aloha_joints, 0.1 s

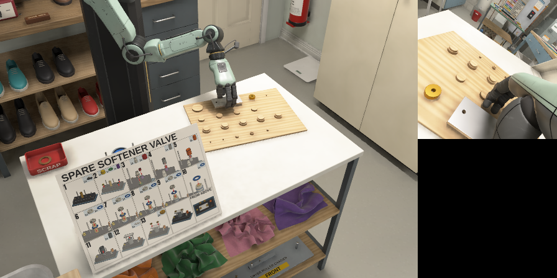R joints -93 19 93 -33 -94 57, 152 572 36, 0 -1 -100, 88 47 -1, 69, tips 19 12 148, 31 100 150, 8 100 150, -13 49 79. Torso joints 631. Base. Camera 1536 791 1042, -73 -16 -66, -20 98 -1
[-1.624, 0.332, 1.624, -0.574, -1.639, 0.994, 0.60, 0.019, 0.012, 0.148, 0.031, 0.100, 0.150, 0.008, 0.100, 0.150, -0.013, 0.049, 0.079, 0.631, 0.000, 0.000, 0.000]

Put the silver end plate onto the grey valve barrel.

[-1.624, 0.326, 1.614, -0.573, -1.623, 1.004, 0.50, 0.019, 0.020, 0.148, 0.031, 0.092, 0.150, 0.008, 0.093, 0.150, -0.013, 0.049, 0.079, 0.631, 0.000, 0.000, 0.000]
